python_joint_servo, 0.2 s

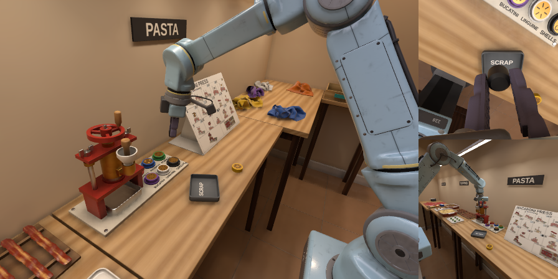R joints 29 31 28 94 -27 62 -57, 596 -70 240, 10 9 -99, 66 -75 0, 21. Torso joints 585. Base. Camera 266 385 528, 38 -79 -48, -88 -46 7
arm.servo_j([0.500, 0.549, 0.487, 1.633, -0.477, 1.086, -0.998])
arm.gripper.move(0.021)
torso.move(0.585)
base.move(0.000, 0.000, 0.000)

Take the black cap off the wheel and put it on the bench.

arm.servo_j([0.582, 0.537, 0.489, 1.770, -0.438, 0.948, -1.022])
arm.gripper.move(0.000)
